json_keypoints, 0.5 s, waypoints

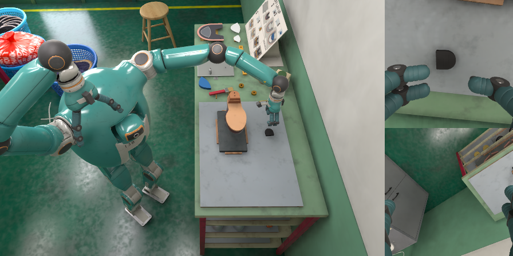R 256 -178 572, 20 1 -98, 0 100 1, 126, tips 0 -75 146, 12 74 147, -12 74 147. L 571 475 124, 1 -1 -100, -63 78 -2, 40, tips 0 29 130, 12 -28 131, -12 -28 131. Base. Camera 771 -411 1225, -35 46 -81, 82 58 -2
{"right": {"points": [232.2, -178.8, 689.8, 256.0, -251.0, 571.6, 255.7, -104.9, 572.6], "thumb": [0.0, -74.9, 145.6], "index": [11.5, 73.6, 146.7], "middle": [-11.5, 73.6, 146.7]}, "left": {"points": [570.0, 476.7, 243.6, 552.6, 499.0, 123.2, 590.4, 451.9, 124.1], "thumb": [0.0, 29.5, 129.6], "index": [11.5, -27.9, 130.6], "middle": [-11.5, -28.1, 130.8]}, "base": [0.0, 0.0, 0.000]}

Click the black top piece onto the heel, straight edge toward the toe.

{"right": {"points": [232.4, -178.6, 689.8, 256.0, -250.8, 571.6, 255.7, -104.7, 572.6]}, "left": {"points": [587.5, 482.7, 136.8, 569.8, 504.5, 16.2, 609.4, 458.2, 17.4], "thumb": [0.0, 29.7, 129.7], "index": [11.5, -28.0, 130.6], "middle": [-11.5, -28.9, 130.7]}}
